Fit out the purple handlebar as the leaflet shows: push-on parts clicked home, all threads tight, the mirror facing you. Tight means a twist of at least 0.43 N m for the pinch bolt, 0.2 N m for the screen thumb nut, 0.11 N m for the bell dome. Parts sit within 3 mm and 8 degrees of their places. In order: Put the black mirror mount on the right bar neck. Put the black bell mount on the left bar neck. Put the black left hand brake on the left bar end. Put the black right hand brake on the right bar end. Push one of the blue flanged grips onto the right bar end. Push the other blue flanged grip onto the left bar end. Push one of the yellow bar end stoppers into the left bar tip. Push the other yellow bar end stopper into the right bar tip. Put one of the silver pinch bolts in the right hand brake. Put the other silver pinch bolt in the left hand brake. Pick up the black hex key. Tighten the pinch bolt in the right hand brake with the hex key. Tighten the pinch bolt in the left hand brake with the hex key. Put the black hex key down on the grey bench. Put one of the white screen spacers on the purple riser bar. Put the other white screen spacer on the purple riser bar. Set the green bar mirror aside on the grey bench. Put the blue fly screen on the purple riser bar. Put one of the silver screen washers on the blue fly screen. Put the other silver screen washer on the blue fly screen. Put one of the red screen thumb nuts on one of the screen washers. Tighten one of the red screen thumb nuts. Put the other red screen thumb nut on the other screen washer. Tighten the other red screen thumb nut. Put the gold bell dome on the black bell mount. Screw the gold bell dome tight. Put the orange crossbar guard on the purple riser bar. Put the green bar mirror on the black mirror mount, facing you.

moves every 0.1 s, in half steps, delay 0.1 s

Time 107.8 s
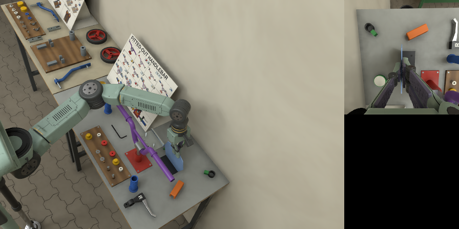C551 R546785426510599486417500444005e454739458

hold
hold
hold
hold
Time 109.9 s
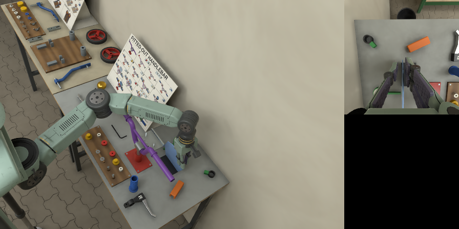C551 R554788416509599486417499444017e462741448

R483430501483470501500
R475440492466444502500
R466452481458430506500
R463462473455426511500
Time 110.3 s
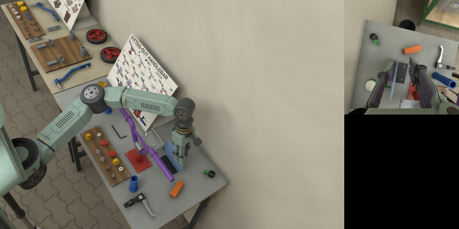C551 R550774415514595473435488425042e457737450

R470470468453424517500
R484476470450426520500
R512490484451426526500
R538504502452428530500
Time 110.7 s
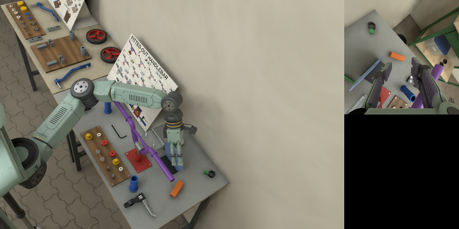C551 R545768409524585453486455412048e446739458

R553514509451426534500
R553518512451428537500
R549518514454428540500
R548522515459430541500
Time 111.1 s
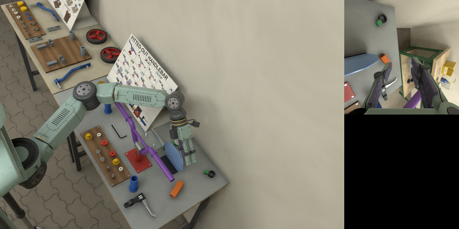C551 R555771411532573439543432441048e447743459

R546528514462430544500
R546532514463430545500
R542534516467432543500
R539538516471434541500
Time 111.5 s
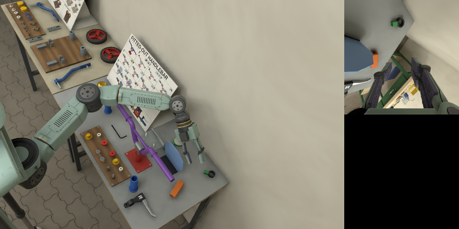C551 R565777414541567439582443492048e450745457

R539542516473432540500
R538544515475434537500
R536546516478436534500
R536548516481436531500
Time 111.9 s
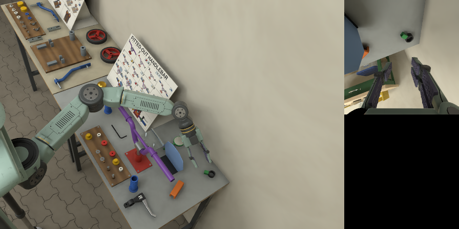C551 R574786417549569447586472544048e453742455

R538550517483438528500
R536552516484442524500
R532546509488454516500
R527538503491468511500
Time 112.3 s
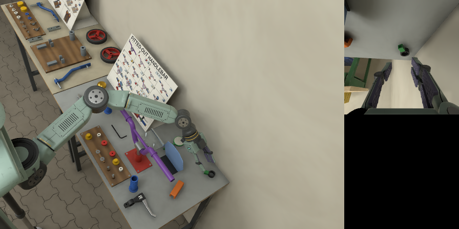C551 R581797421555573461562495578048e458738450

R520524499496482505500
R511514499499492502500
R504506498500496500500
hold
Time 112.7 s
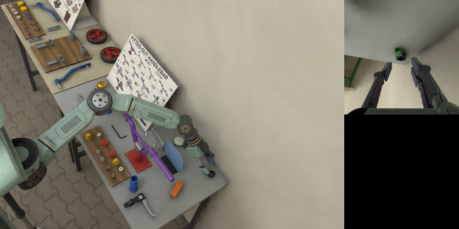C551 R585802421557574465552500585048e461738447

R500500500
hold
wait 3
R507510495
R514520491
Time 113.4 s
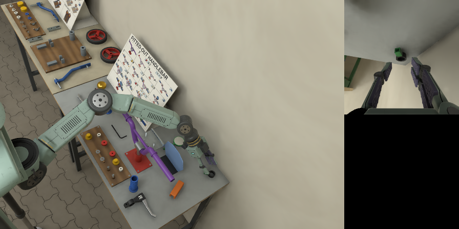C551 R585802421557574465552500585048e461738447

R519526487499502502500
R516524488
R514520491
R508512494
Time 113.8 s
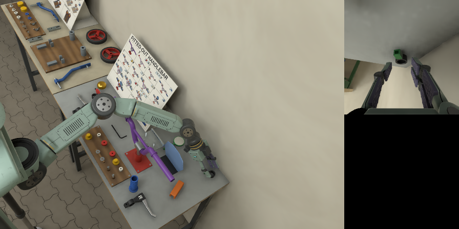C551 R588806418557574464553501585048e465742445

R504506498
hold
R500500500
hold
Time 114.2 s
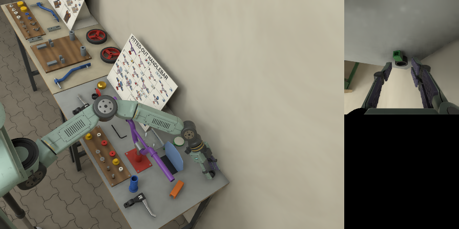C551 R590808418557574464553501585048e467743444

R500500500500500500460
R500500500500500500460
R500500500500500500460
R500500500500500500460
R500500500500500500465
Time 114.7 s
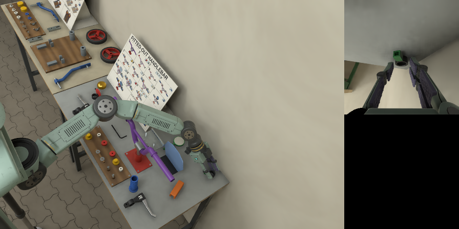C551 R590808418557574464553501585039e467743444

hold
hold
hold
hold
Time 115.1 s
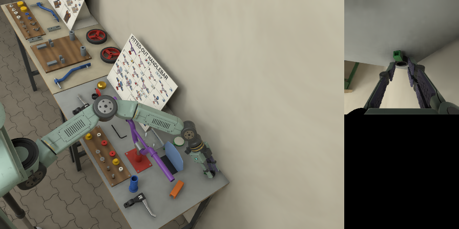C551 R590808418557574464553501585031e467743444

hold
R498472496504506498500
R496442489508512494500
R487424467519528487500
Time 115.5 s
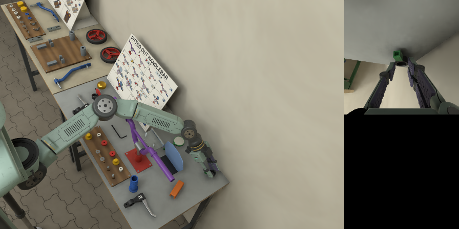C551 R590804417557574464555498584031e466742444

R478420446528546480500
R475422435534556474500
R473424434536560471500
R473428437538560469500
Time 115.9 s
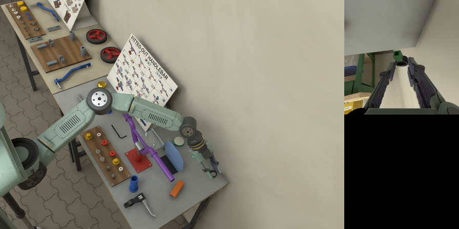C551 R585788406556573461577472558031e462733444

R475428435538562466500
R476432436538562466500
R479436436539562465500e496498502
R480440435540562463500e503510503
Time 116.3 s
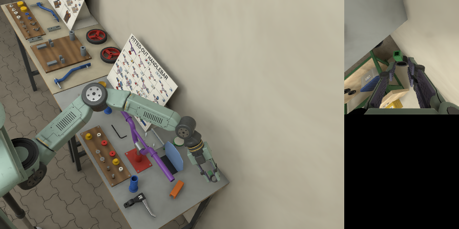C551 R579773392555571457581442509031e459728445

R480444432543564460500
R481448430544562459500
R484452427541560459500
R487456421543562458500
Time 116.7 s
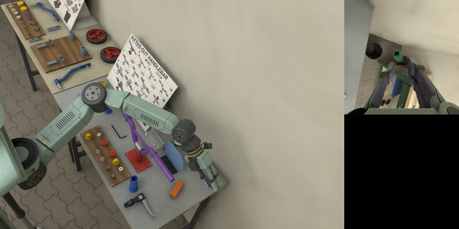C551 R575761378555569454553428455031e460728444

R489462418544562456500
R490468414545560457500e530508475
R492472413547560456500e537520474
R496480411545560455500
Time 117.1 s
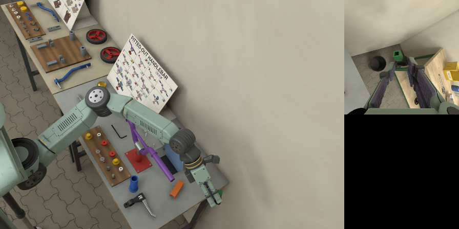C551 R573753360555568452502441419031e464728440

R498488408545558455500
R501492402547558453500
R504498399547556453500
R508510403544554456500
